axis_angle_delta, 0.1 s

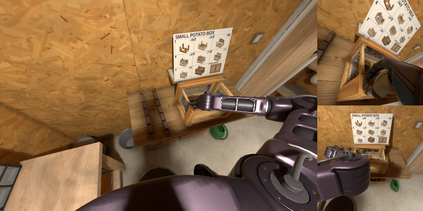R 432 -292 235, 1 1 -100, 89 -46 0, 19, tips 6 22 104, 19 52 104, 7 56 105, -8 35 50, -18 34 45. Base. Head -11 54. Camera 122 -16 754, 57 -11 -81, -20 -98 0

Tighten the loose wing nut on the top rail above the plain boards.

position: -0.1 -0.4 0.5; rotation: -0.04 0.07 1.00 9.8; gripper: 3.5; thumb: 0.6 -1.0 0.0; index: 0.1 1.4 0.1; middle: -0.1 1.1 0.0; ring: -0.1 0.0 0.3; little: 0.1 -0.1 0.1
base: 0.0 0.0 0.0
